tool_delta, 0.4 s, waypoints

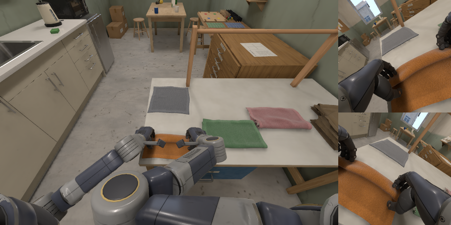R 98 587 329, -16 98 9, 0 -9 100, 42, tips 15 18 124, 21 75 125, 4 75 125, -13 76 122, -28 78 109. L -85 591 337, 15 98 10, -1 11 -99, 42, tips 15 -19 124, 21 -76 126, 4 -76 125, -12 -76 122, -27 -78 109. Base. Head 0 48. Camera 1419, 0 74 67, 100 0 0

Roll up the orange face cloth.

R503511487512500502501t500501500i500500500m500500500r500500500l500500500 L498503502500501500501t500500501i500501500m500501500r500500500l500499500 B500500500 E500500
